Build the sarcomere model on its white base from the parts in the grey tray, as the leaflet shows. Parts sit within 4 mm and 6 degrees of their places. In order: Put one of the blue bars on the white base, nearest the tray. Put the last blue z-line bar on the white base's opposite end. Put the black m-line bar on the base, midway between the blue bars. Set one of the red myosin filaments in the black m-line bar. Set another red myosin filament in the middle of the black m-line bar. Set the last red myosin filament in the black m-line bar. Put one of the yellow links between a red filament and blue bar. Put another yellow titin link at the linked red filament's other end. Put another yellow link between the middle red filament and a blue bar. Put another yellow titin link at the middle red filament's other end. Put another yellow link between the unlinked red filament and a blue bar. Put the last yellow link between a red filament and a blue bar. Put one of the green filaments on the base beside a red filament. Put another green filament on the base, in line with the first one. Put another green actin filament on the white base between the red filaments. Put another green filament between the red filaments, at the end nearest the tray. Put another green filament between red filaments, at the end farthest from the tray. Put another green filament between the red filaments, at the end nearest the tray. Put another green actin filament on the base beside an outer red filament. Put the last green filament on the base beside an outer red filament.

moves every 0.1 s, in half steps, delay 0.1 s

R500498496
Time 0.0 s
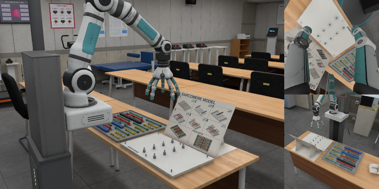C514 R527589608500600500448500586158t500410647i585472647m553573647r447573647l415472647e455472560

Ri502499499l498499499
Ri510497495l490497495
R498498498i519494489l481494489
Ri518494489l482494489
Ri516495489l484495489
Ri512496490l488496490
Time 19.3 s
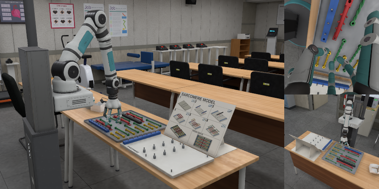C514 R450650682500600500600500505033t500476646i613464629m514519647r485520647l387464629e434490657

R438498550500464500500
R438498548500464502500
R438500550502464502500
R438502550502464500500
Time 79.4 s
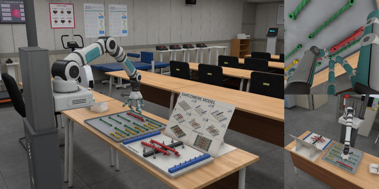C514 R486655749500600499581501558025t500480646i613463629m512517647r488517647l387463629e444527680

R499522506
R500506500502500498500
hold
hold
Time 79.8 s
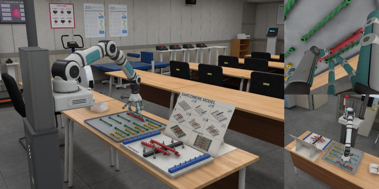C514 R485659751500600500581500558025t500480646i613463629m512517647r488517647l387463629e444533682

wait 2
R500496496
hold
R502496496
hold
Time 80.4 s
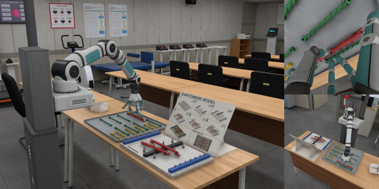C514 R485659751501600500581500558025t500480646i613463629m512517647r488517647l387463629e444532682

R500498498
hold
R498506498
R498520498500500502500
R498530496
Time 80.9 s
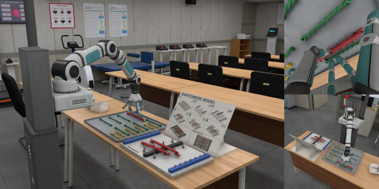C514 R486659751501600500581500558025t500480646i613463629m512517647r488517647l387463629e444533682

R500526496
R500516498
hold
hold
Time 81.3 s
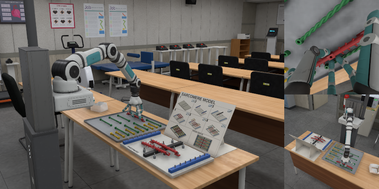C514 R486665751500600500581500558025t500480646i613463629m512516647r488517647l387463629e445537683

hold
Rt500503500m498497500r502497500
Rt500505500m497496500r503496500
Rm497496500r503496500
Rt500505500m497496500r503496500
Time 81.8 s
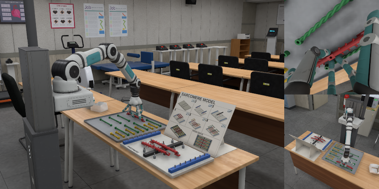C514 R485665751500600500581500558021t500482647i613463629m511515647r489515647l387463629e445537683

Rt500508496i499501501m495493496r505493496l502501502
Rt500520486i496502504m489485488r511485488l504501504
Rt500526480i493502506m486480483r514480483l506502505
Rt500522484i494502505m489483487r511483487l506502505
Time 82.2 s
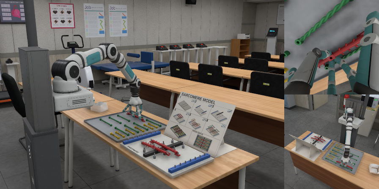C514 R485665751500600500581500558012t500486646i611464631m508512646r492512646l389464631e445537683

R500490498t500524483i494502505m489481486r511481486l506502505
R500476498t500527481i494502505m488479484r512479484l506502505
R499456494t500527480i494502505m487478483r513478483l506502504
R503436488i494502504r512478483l506502504
